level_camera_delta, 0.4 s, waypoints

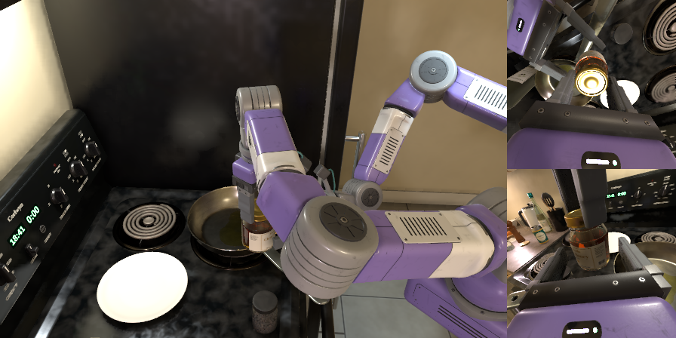R 29 614 666, -93 8 -35, -35 0 94, 94. L 7 555 656, 0 100 0, -65 0 -76, 58. Camera 786, 0 58 82, 100 1 0

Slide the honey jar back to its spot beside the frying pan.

R588481519 L450499444500492500490
